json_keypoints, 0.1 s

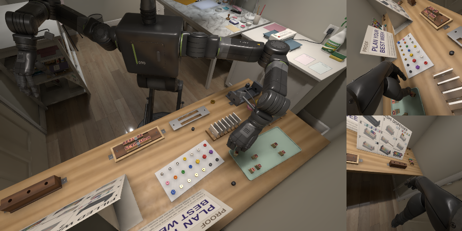R 317 -399 242, 0 0 -100, 100 0 0, 96, tips 15 -12 123, 21 106 124, 4 106 125, -13 107 122, -28 104 102. L 396 423 107, -11 9 -99, -74 65 14, 11, tips 15 -29 125, 15 -65 125, 7 -44 74, -10 -41 66, -22 -39 59. Base. Camera 721 218 694, -58 -9 -81, -15 99 0
{"right": {"points": [317.2, -398.8, 361.8, 258.9, -398.7, 241.9, 374.9, -398.7, 241.6], "thumb": [14.9, -12.1, 123.1], "index": [21.1, 105.7, 124.2], "middle": [4.0, 106.4, 125.3], "ring": [-12.5, 106.7, 121.6], "little": [-28.1, 104.4, 102.2]}, "left": {"points": [408.7, 411.8, 225.9, 384.7, 432.5, 109.2, 407.4, 412.6, 105.0], "thumb": [15.4, -28.6, 124.6], "index": [15.4, -64.7, 125.3], "middle": [6.7, -43.6, 74.0], "ring": [-9.6, -40.6, 66.1], "little": [-21.5, -38.9, 59.3]}, "base": [0.0, 0.0, 0.000]}

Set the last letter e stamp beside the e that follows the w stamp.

{"right": {"points": [317.5, -398.8, 361.7, 259.1, -398.7, 241.9, 375.1, -398.8, 241.5], "thumb": [14.9, -12.0, 123.1], "index": [21.1, 105.6, 124.2], "ring": [-12.6, 106.7, 121.6]}, "left": {"points": [403.2, 484.8, 221.4, 390.0, 502.4, 102.5, 407.3, 477.7, 100.7], "thumb": [15.6, -28.6, 124.6], "index": [15.1, -65.3, 125.2], "middle": [6.6, -43.6, 74.2], "ring": [-9.6, -40.6, 66.2], "little": [-21.2, -39.1, 58.6]}, "base": [0.0, 0.1, 0.000]}
